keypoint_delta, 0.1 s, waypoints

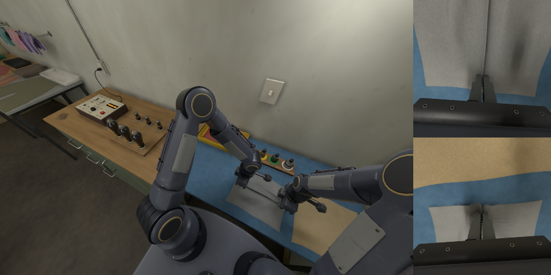R 343 685 184, -1 100 0, -52 -1 -85, 2. L 176 685 285, 0 100 0, -52 0 -86, 2. Base. Camera 1539, 0 76 66, 100 0 0

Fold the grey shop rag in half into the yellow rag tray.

R497479500502501495507501502 L500477498501499507497499499 B500500500
